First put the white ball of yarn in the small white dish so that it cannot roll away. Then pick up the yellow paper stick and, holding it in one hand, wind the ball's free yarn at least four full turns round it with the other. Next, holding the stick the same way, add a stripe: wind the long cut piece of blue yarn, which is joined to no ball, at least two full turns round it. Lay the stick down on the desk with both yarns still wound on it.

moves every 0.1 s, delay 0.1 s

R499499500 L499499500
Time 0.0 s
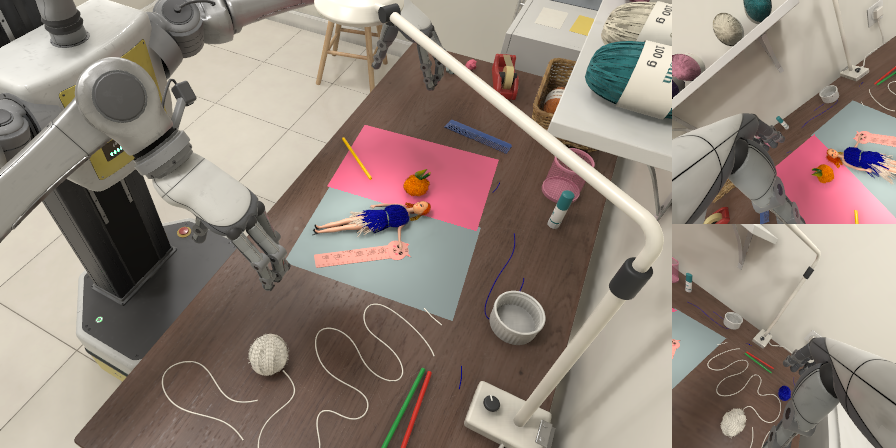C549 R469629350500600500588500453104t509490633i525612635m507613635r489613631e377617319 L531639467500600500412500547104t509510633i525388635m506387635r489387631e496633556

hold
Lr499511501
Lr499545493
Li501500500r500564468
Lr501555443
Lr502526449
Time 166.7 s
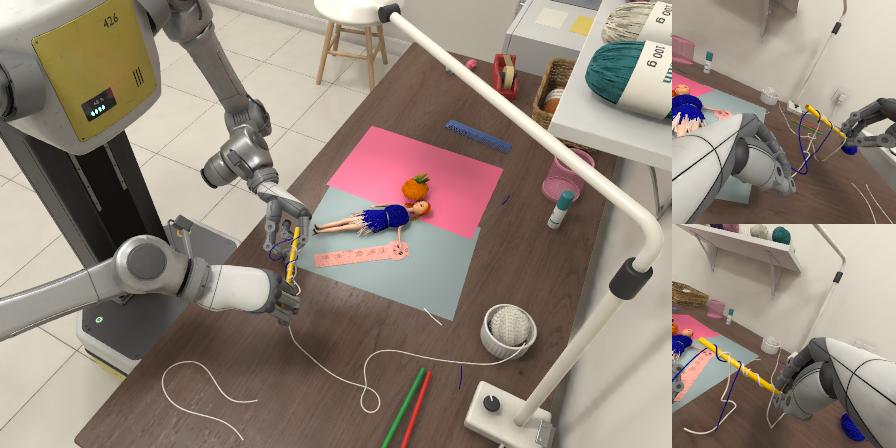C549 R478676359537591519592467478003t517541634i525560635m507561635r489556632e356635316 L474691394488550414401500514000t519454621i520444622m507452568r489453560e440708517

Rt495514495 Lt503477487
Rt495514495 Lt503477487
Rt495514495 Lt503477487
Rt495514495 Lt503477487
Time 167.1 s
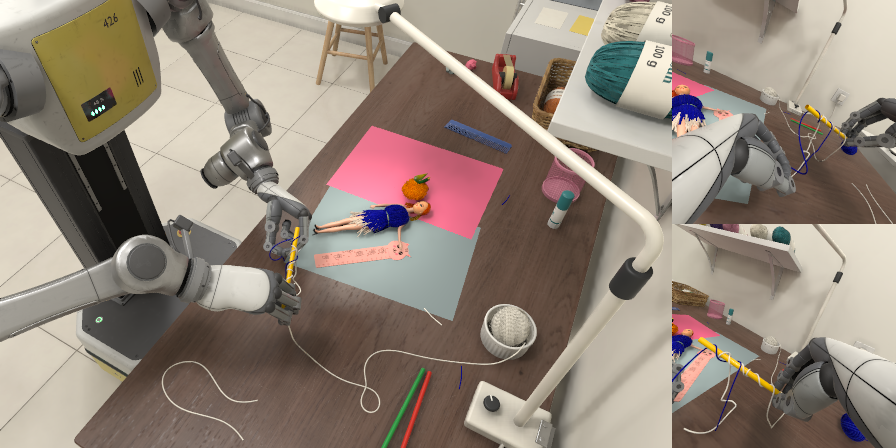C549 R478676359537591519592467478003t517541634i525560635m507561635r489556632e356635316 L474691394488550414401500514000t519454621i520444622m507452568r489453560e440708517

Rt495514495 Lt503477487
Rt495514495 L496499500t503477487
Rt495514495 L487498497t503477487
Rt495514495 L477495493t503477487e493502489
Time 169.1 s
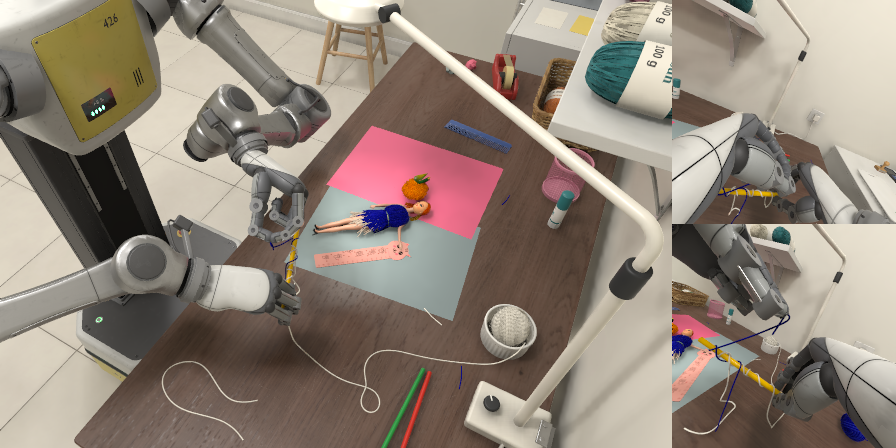C549 R478676359537591519592467478003t517541634i525560635m507561635r489556632e356635316 L475650369488550414401499514000t519454621i520444622m507452568r489453560e479675484

Rt495514495 L541510500t503477487e508498517
Rt495514495 L539518503t503477487e505502519
Rt495514495 L534525506t503477487e502506521
Rt495514495 L529530508t503477487
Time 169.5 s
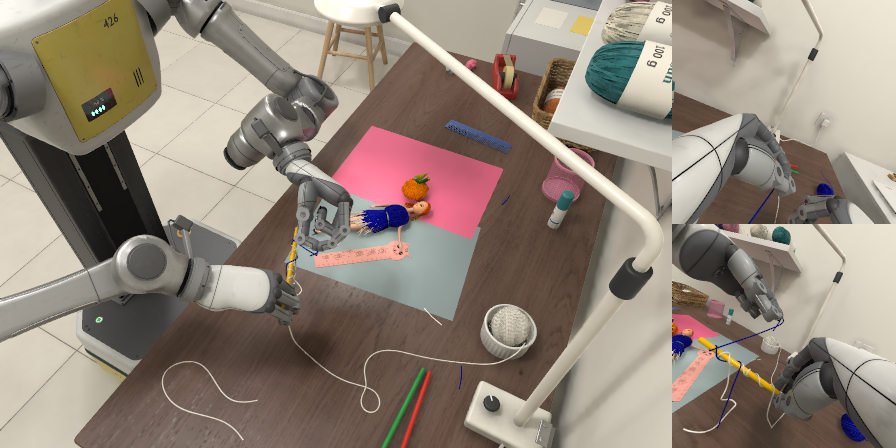C549 R478676359537591519592467478003t517541634i525560635m507561635r489556632e356635316 L495655369488550414401500514000t519454621i520444622m507452568r489453560e483673491

Rt495514495 L523535510t503477487
Rt495514495 L515537511t503477487
Rt495514495 L507534512t503477487e490515519
Rt495514495 L502529512t503477487
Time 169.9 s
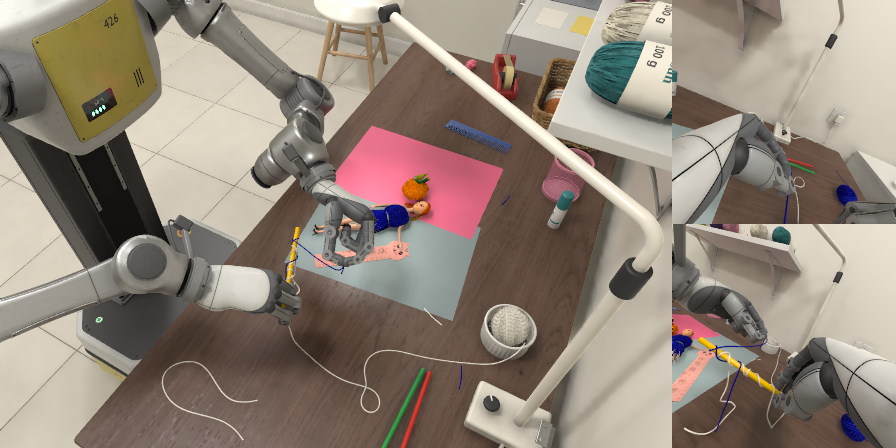C549 R478676359537591519592467478003t517541634i525560635m507561635r489556632e356635316 L503670373488550414401500514000t519454621i520444622m507452568r489453560e480679500

Rt495514495 L499521509t503477487
Rt495514495 L498514506t503477487
Rt495514495 L498507504t503477487
Rt495514495 Lt503477487
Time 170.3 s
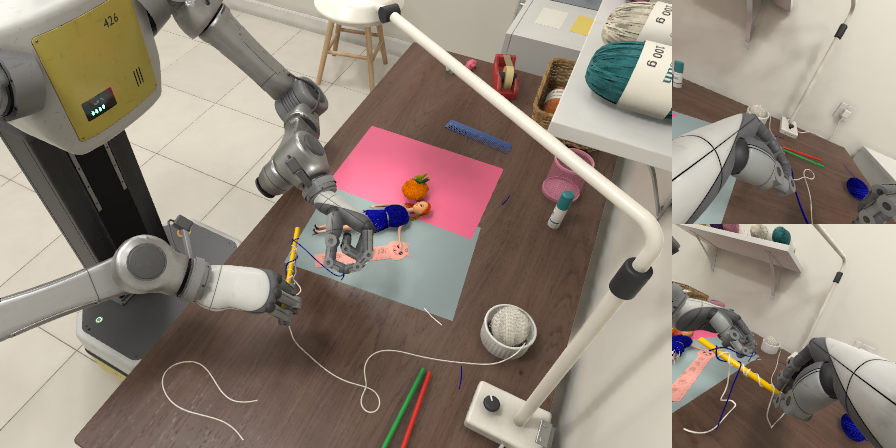C549 R478676359537591519592467478003t517541634i525560635m507561635r489556632e356635316 L503679376488550414401500514000t519454621i520444622m507452568r489453560e477684505

Rt495514495 Lt503477487
Rt495514495 Lt503477487
Rt495514495 Lt503477487
Rt495514495 Lt503477487
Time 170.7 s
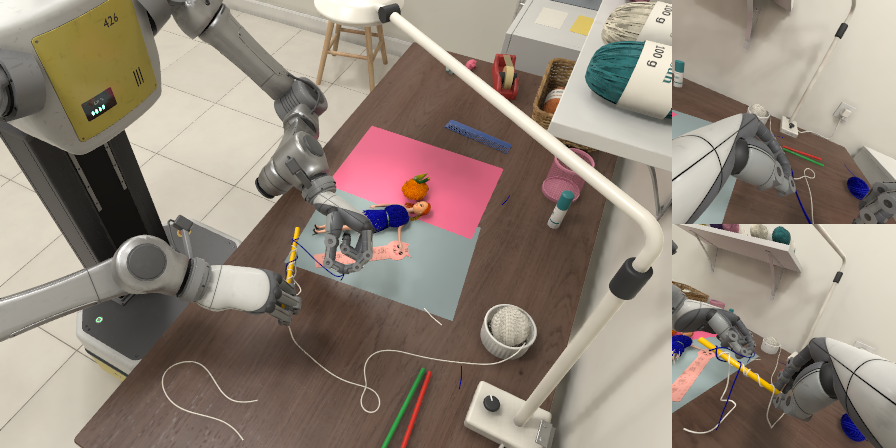C549 R478676359537591519592467478003t517541634i525560635m507561635r489556632e356635316 L503679376488550414401500514000t519454621i520444622m507452568r489453560e476684505

Rt495514495 Lt503477487
Rt495514495 L498505505t503477487
Rt495514495 L496513511t503477487
Rt495514495 L491521517t503477487e489512518
Rt495514495 L484525521t503477487e485516522
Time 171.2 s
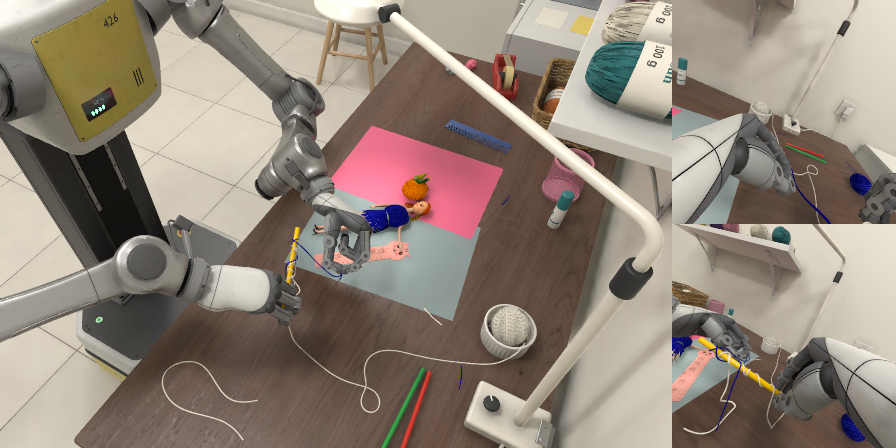C549 R478676359537591519592467478003t517541634i525560635m507561635r489556632e356635316 L502683379488550414401500514000t519454621i520444622m507452568r489453560e475686508

Rt495514495 L476524522t503477487e480519522
Rt495514495 L469520521t503477487e477519520
Rt495514495 L464513517t503477487e477517515
Rt495514495 L462507514t503477487e478515510
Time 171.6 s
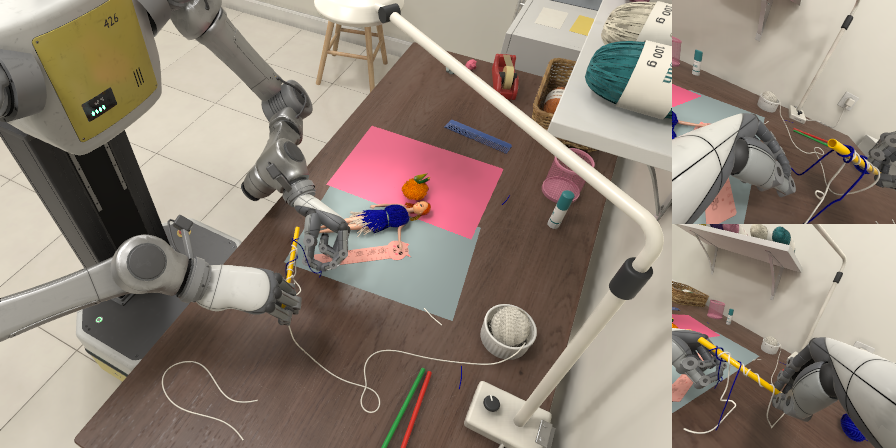C549 R478676359537591519592467478003t517541634i525560635m507561635r489556632e356635316 L491692387488550414401500513000t519454621i520444622m507452568r489453560e466694517

Rt495514495 L460499509t503477487e480513503
Rt495514495i499493498 L460492505t503477487e483511496
Rt495514495 L461484500t503477487e487508489
Rt495514495 L464478497t503477487e492505482
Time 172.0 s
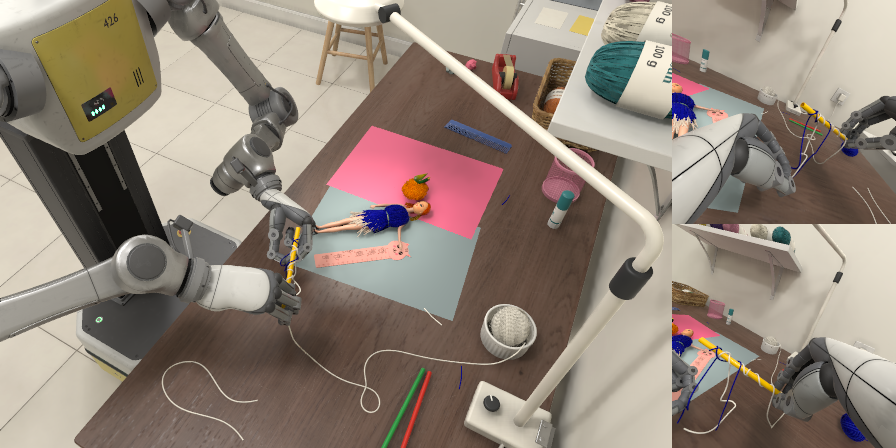C549 R478676359537591519592467478003t517541634i525560635m507561635r489556632e356635316 L474691390489550414401500513000t519454621i520444622m507452568r489453560e457700519

Rt495514495 L470471493t503477487e497501476
Rt495514495 L476467491t503477487e501498470
Rt495514495 L484463489t503477487e506493467
Rt495514495 L492461488t503477487e511489465
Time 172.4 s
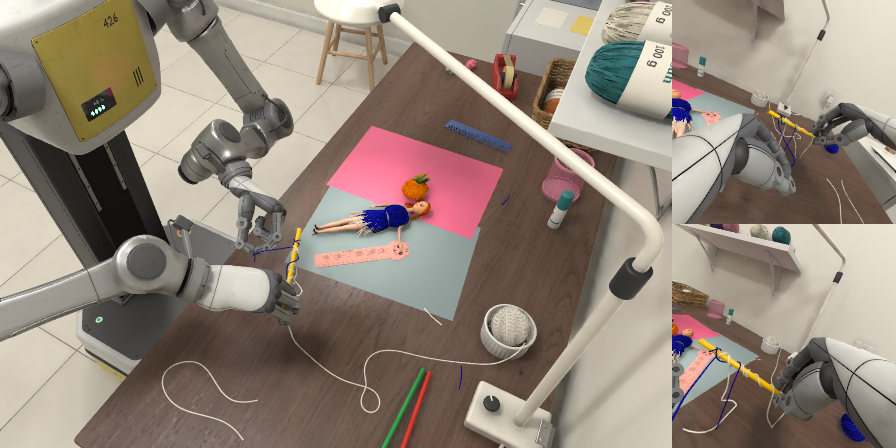C549 R478676359537591519592467478003t517541634i525560636m507561635r489556632e356635316 L462679387488550414401500513000t519454621i520444622m507452568r489453560e455701509

Rt495514495 L501460487t503477487e524480468
Rt495514495 L509462487t503477487e534472472
Rt495514495i499492497 L518465488t503477487e531472479
Rt495514495 L525469490t503477487e524476484
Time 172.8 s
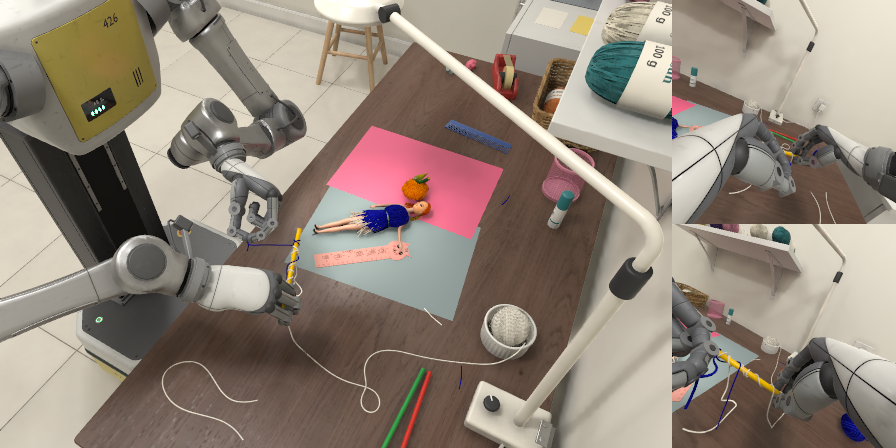C549 R478676359537591519592467478003t517541634i525560636m507561635r489556632e356635316 L464663381488550414401500514000t519454621i520444622m507452568r489453560e464693495

Rt495514495 L532476492t503477487e519482491
Rt495514495 L537483493t503477487e512489497
Rt495514495i498493497 L539493496t503477487e510492504
Rt495514495 L540502499t503477487e510494512
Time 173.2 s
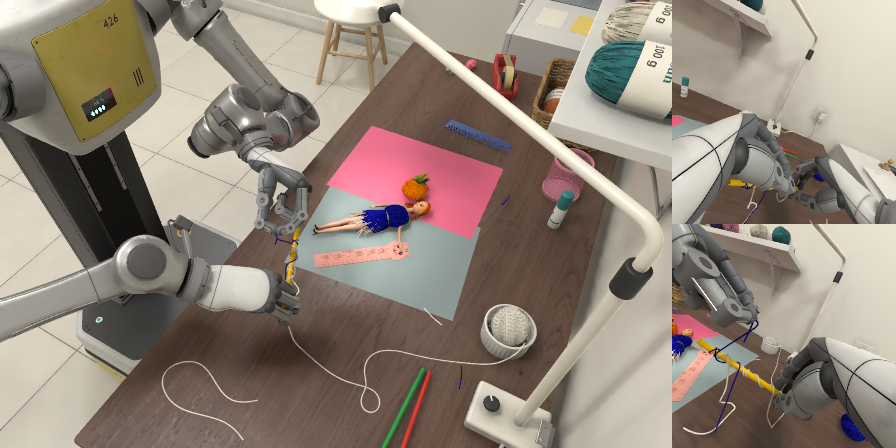C549 R478676359537591519592467478003t517541634i526560635m507561635r489556632e356635316 L478654376488550414401499514000t519454621i520444622m507452568r489453560e472685491

Rt495514495 L539512503t503477487e508498518
Rt495514495 L535520505t503477487e504503521
Rt495514495 L528529508t503477487e498508523
Rt495514495 L521533510t503477487e494512523
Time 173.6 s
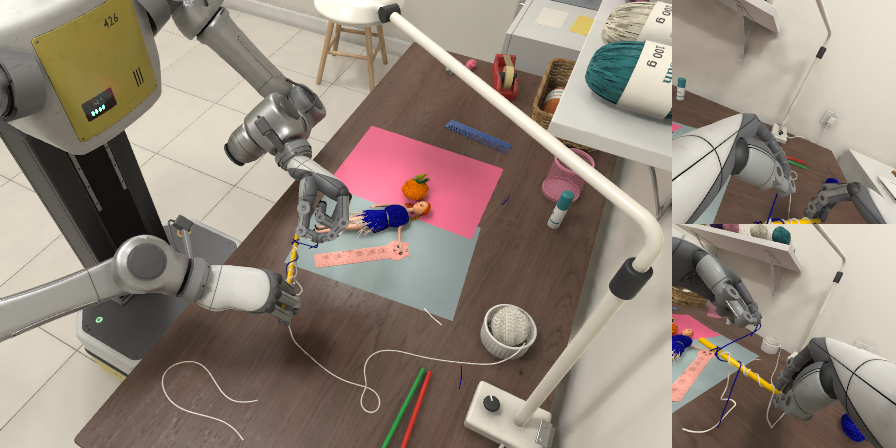C549 R478676359537591519592467478003t517541634i525560635m507561635r489556632e356635316 L494660377488550414401500514000t519454621i520444622m507452568r489453560e475683497

Rt495514495 L512534511t503477487e490514521
Rt495514495 L504532511t503477487
Rt495514495 L498524510t503477487
Rt495514495 L495517508t503477487
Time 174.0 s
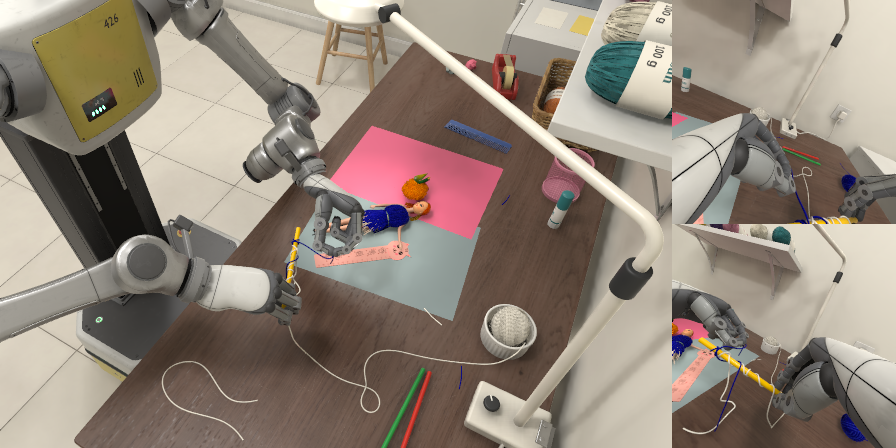C549 R478676359537591519592467478003t517541634i525560635m507561635r489556632e356635316 L498675381488550414401500514000t519454621i520444622m507452568r489453560e472689506

Rt495514495 L496509505t503477487
Rt495514495 L498504502t503477487
Rt495514495 L499500501t503477487
Rt495514495 Lt503477487
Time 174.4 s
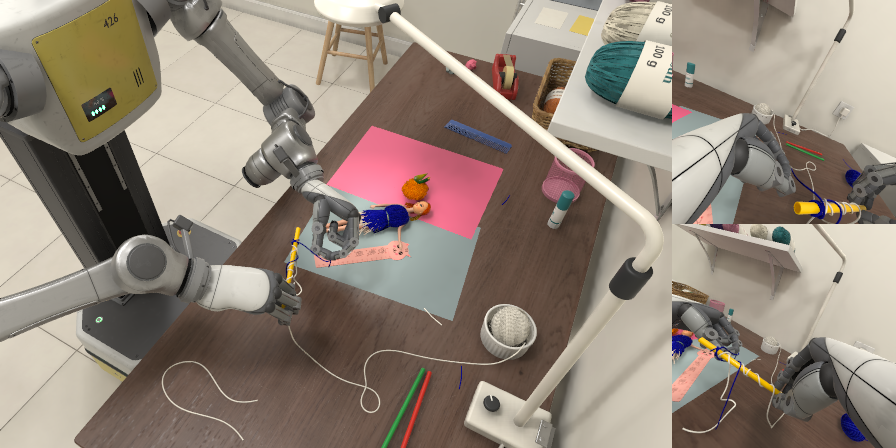C549 R478676359537591519592467478003t517541634i525560635m507561635r489556632e356635316 L497678383488550414401500514000t519454621i520444622m507452568r489453560e468692509

Rt495514495 Lt503477487
Rt495514495 Lt503477487
Rt495514495 Lt503477487
Rt495514495 Lt503477487
Rt495514495 Lt502478488i504521486
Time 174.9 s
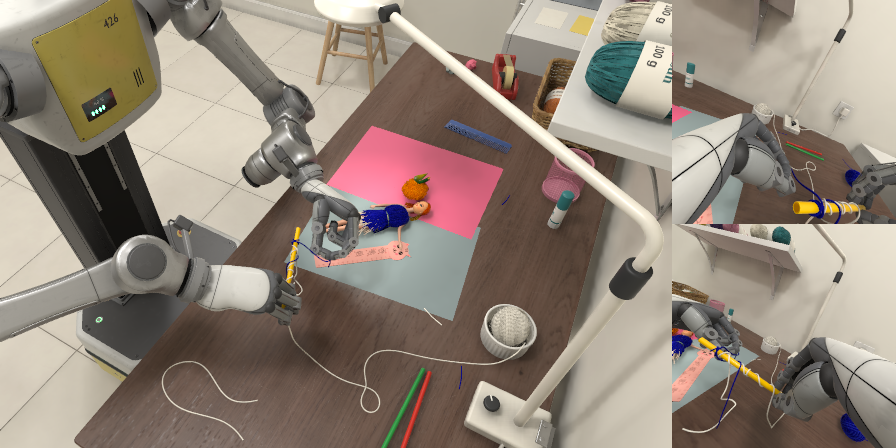C549 R478676359537591519592467478003t517541634i525560635m507561635r489556632e356635316 L497678383488550414401500514000t519454621i520444622m507452568r489453560e468692509

Rt495514495 Lt501487493i502512492m500500502r500501503
Rt495514495 Lt499502499i500498499m500501508r500501506
Rt495514495i499492497 Lt498511500i498489501m499499508r500503510
Rt495514495 Lt498512501i498488502m500502509
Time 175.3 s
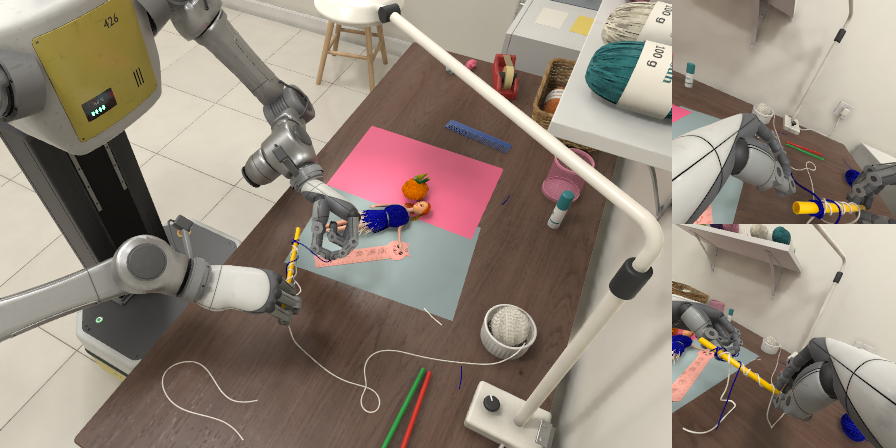C549 R478676359537591519592467478003t517541634i525560635m507561635r489556632e356635316 L497678383488550414401500514000t519454621i521444622m507452571r489454563e468692509

Rt495514495 Li498492502m500501506
Rt495514495 Lt499503501m500500502r500500502
Rt495514495 Lm500499501
Rt495514495
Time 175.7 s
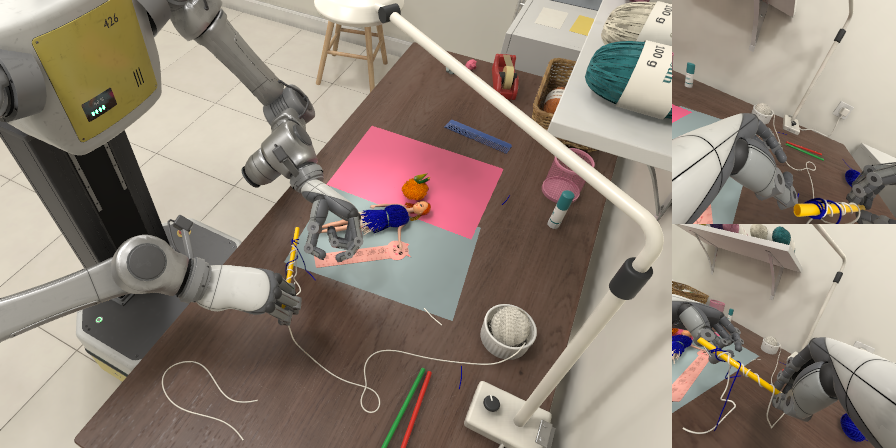C549 R478676359537591519592467478003t517541634i525560635m507561635r489556632e356635316 L497678383488550414401500514006t517466622i519433624m507454580r489457571e468692509

Rt495514495
Rt495514495
Rt495514495
Rt495514495
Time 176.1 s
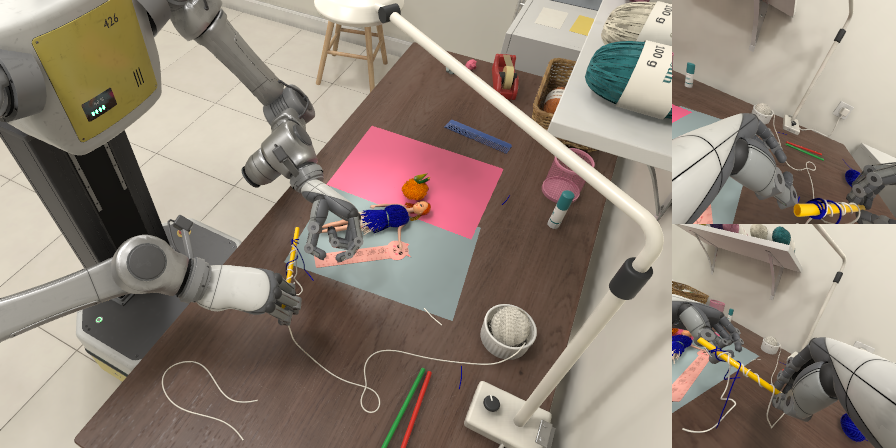C549 R478676359537591519592467478003t517541634i525560635m507561635r489556632e356635316 L497678383488550414401500514006t517465622i518433624m507453580r489456572e468692509

Rt495514495
Rt495514495
Rt495514495
Rt495514495
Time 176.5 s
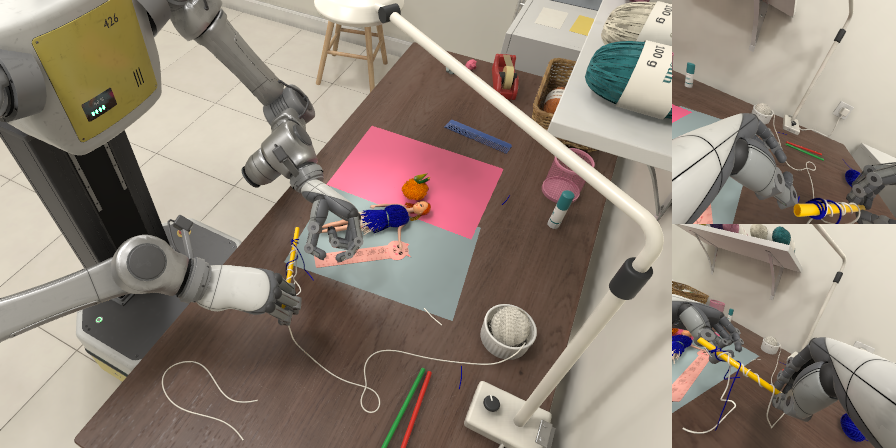C549 R478676359537591519592467478003t517541634i525560635m507561635r489556632e356635316 L497678383488550414401500514006t517465622i518433624m507453580r489456572e468692509

Rt495514495
Rt495514495
Rt495514495
Rt495514495
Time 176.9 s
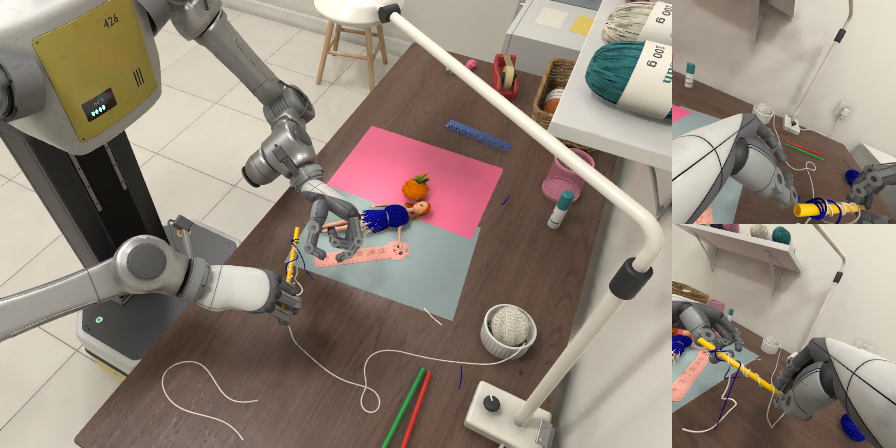C549 R478676359537591519592467478003t517541634i525560635m507561635r489556632e356635316 L497678383488550414401500514006t517465622i518433624m507453580r489456572e468692509

Rt495514495
Rt495514495
Rt495514495
Rt495514495
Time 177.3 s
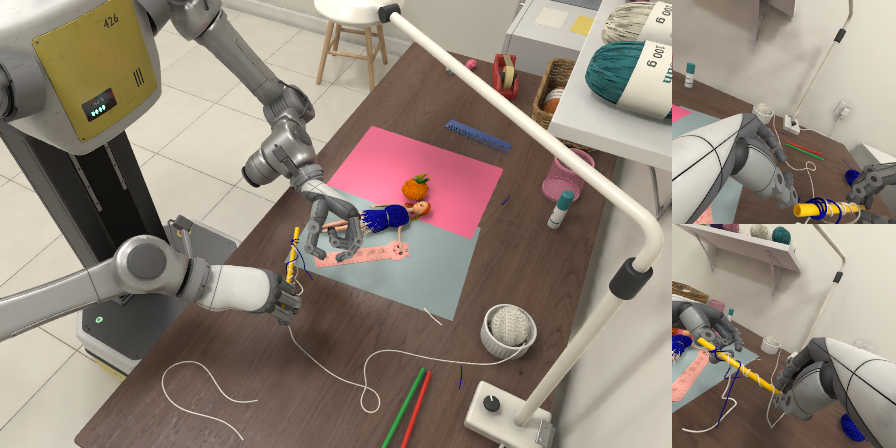C549 R478676359537591519592467478003t517541634i525560635m507561635r489556632e356635316 L497678383488550414401500514006t517465622i518433624m507453580r489456572e468692509

Rt495514495
Rt495514495
Rt495514495
Rt495514495
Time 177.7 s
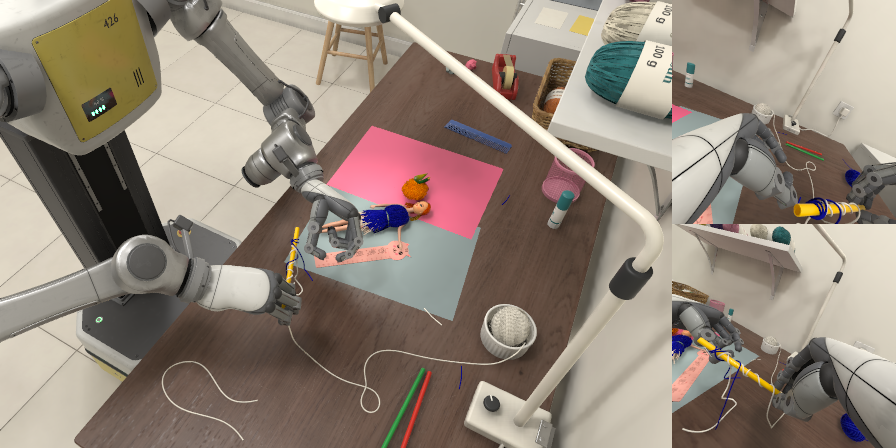C549 R478676359537591519592467478003t517541634i525560635m507561635r489556632e356635316 L497678383488550414401500514006t517465622i518433624m507453580r489456572e468692509

Rt495514495
Rt495514495
Rt495514495
Rt495514495
Rt495514495
R498500502499500501500t495514495 L503499502
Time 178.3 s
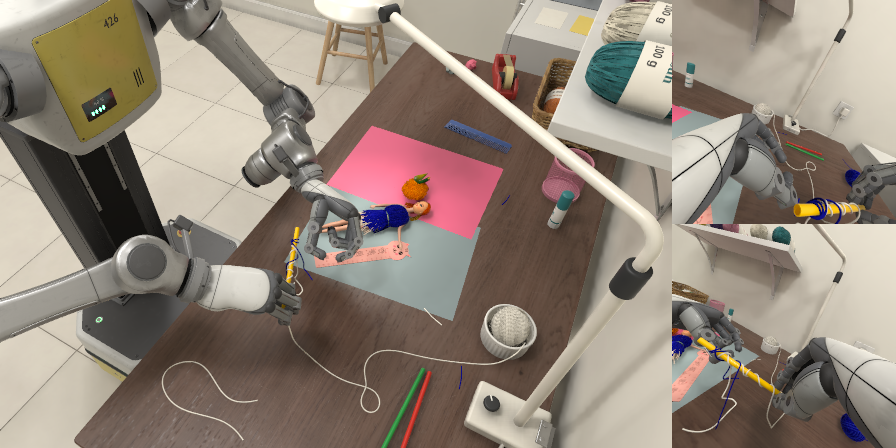C549 R478676359537591519592467478003t517541634i525560635m507561635r489556632e356635316 L497678383488550414401500514006t517465622i518433624m507453580r489456572e468692509

R495504502498500503500t495514495 L509498505
R492507503497500505500t495514495 L514495511
R490510504496501507500t495514495 L516491518e513490516
R488512505496501508500t495514495 L515488522e514489521
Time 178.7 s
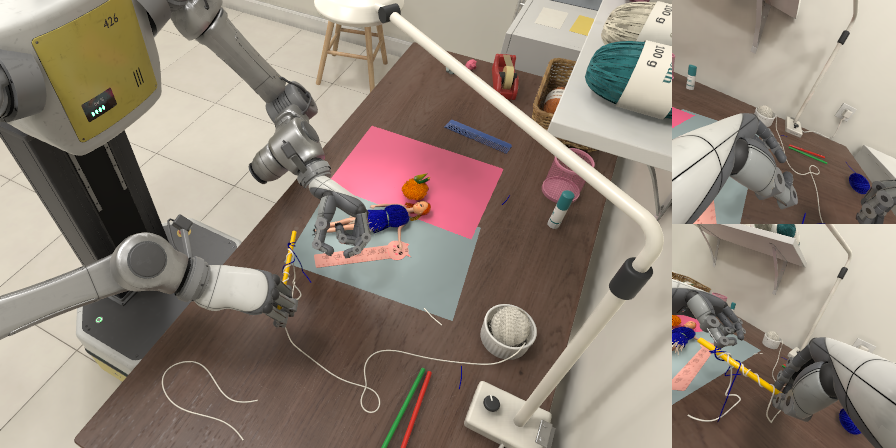C549 R476679359533593516593471479003t517541634i525560635m507561635r489556632e356634315 L501677386488550414401500514006t517465622i518433624m507453580r489456572e470691511

R487513505496500507500t495514495 L512486525
R487513504496500506500t495514495 L508485526
R487513504496500507500t495514495 L507484527
R487513504496501507500t495514495 L507485526
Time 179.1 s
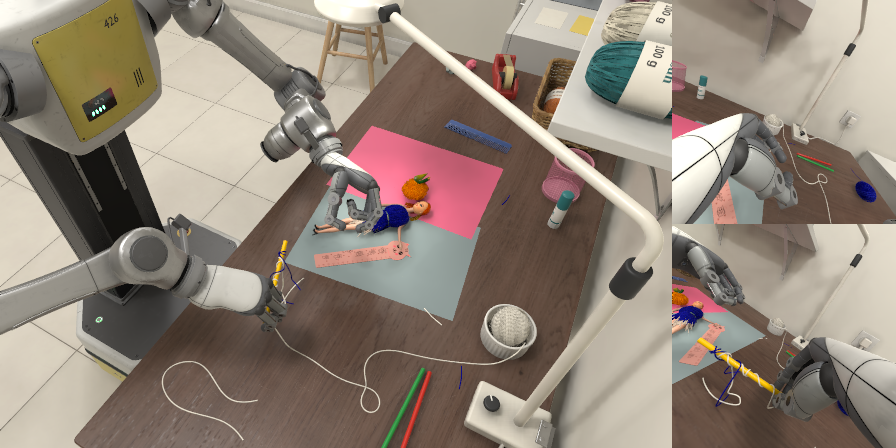C549 R470685360523597511596479479003t517541634i525560635m507561635r489556632e357633315 L506671396488550414401500514006t517465622i518433624m507453580r489456572e474687520

R487513504496501506500t495514495 L507486523
R487513504497500506500t495514495 L505489519e507489518
R487513504497500507500t495514495 L504491515
R487513504496500507500t495514495 L502494510
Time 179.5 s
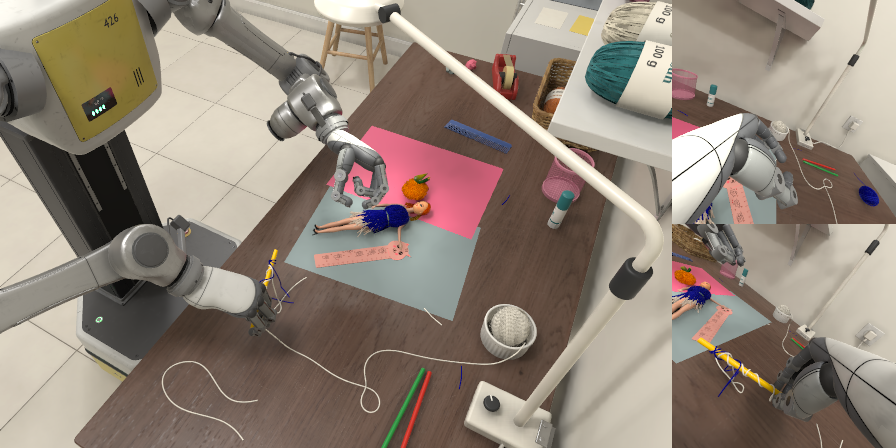C549 R464691361514599505597487479003t517541634i525560635m507561635r489556632e358633315 L509666405488550414401500514006t517465622i518433624m507453580r489456572e477683529

R486512504496500506500t495514495 L501497505
R486512504497501506500t495514495
R486512504497501506500t495514495
R486512504497500505500t495514495
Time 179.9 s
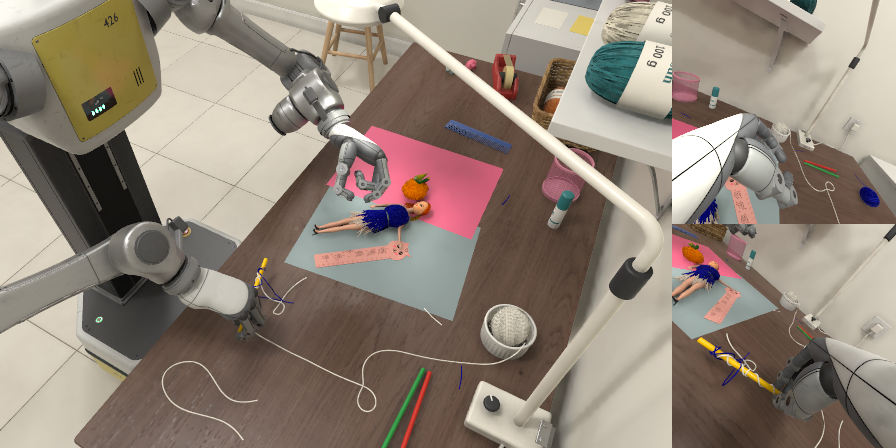C549 R458697362505600500598495479003t517541634i525560635m507561635r489556632e359634316 L509665407488550414401500514006t517465622i518433624m507453580r489456572e478681531

R485511505497500504500t495514495
R485510504498500503500t495514495
R485508504t495514495e495500500
R486507503t495514495
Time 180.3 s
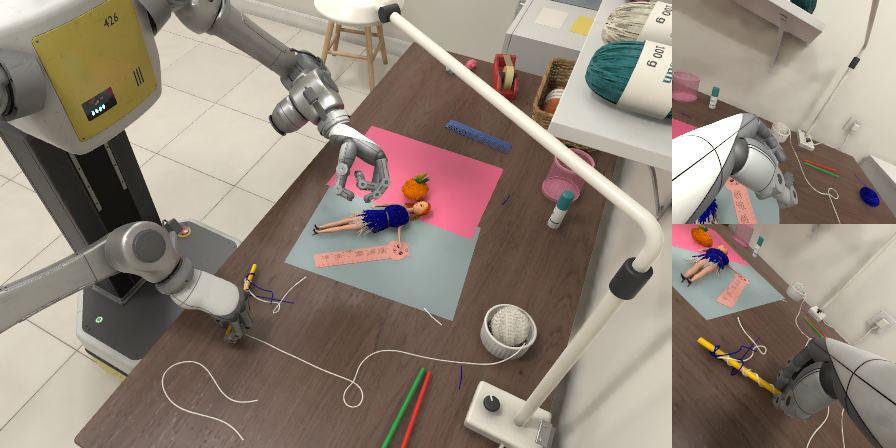C549 R452702363500600497598500479003t517541634i525560635m507561635r489556632e358636316 L509665407488550414401500514006t517465622i518433624m507453580r489456572e478681531

R490504502t495514495
R493503502t495514495
Rt495514495
Rt495514495
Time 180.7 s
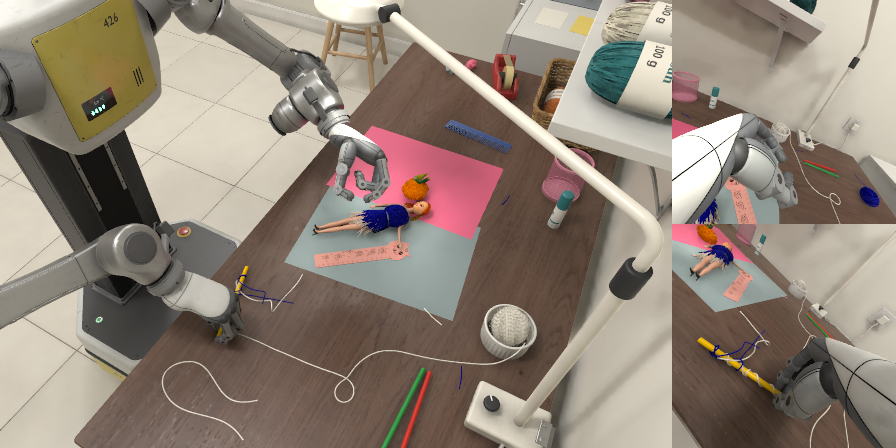C549 R448704364500600497598500479003t517541634i525560635m507561635r489556632e355636316 L509665407488550414401500514006t517465622i518433624m507453580r489456572e478681531

Rt495514495
Rt495514495
Rt495514495
R499500500t495514495
R499501500t495514495
Rt495514495
R500501501t495513495
Rt495513495
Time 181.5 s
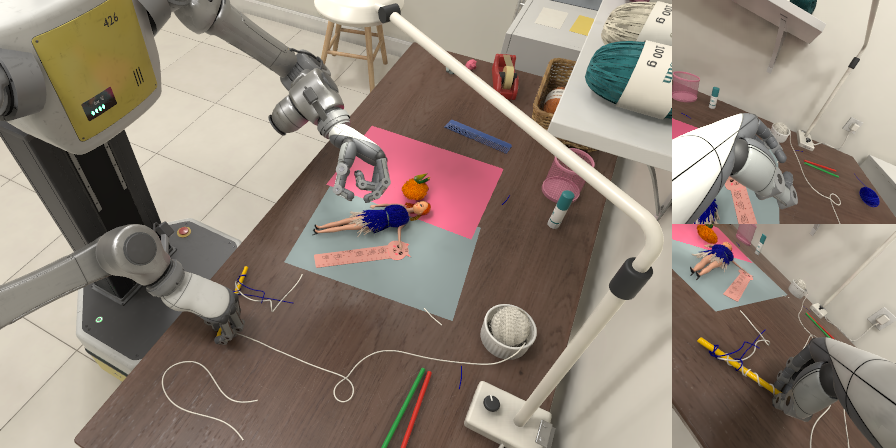C549 R448704364500600497598500479003t517541634i525560635m507561635r489556632e354637316 L509665407488550414401500514006t517465622i518433624m507453580r489456572e478681531

Rt495514495
Rt497508498i499496499m500497499
R499502500t500501500i500499500m500499500
R499503499500500501500t500499500i500501500m500501500r500501500
hold
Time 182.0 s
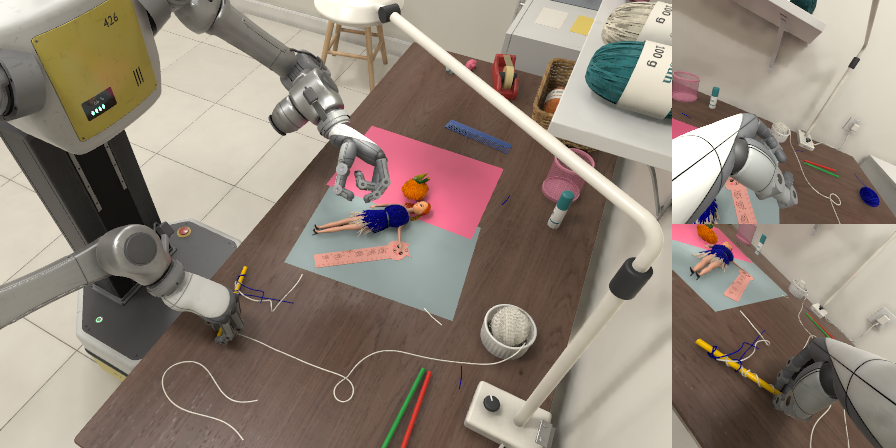C549 R448704364500600497598500479004t517540634i525560635m507561636r489556632e355637316 L509665407488550414401500514006t517465622i518433624m507453580r489456572e478681531

R499502500t500499500i500502500m500501500r500502500
Rt500498500i500502500m500501500r500502500
R499501500t499495500i500506500m500504499r500505500
R499499500t498490500i500511500m500509499r500508499
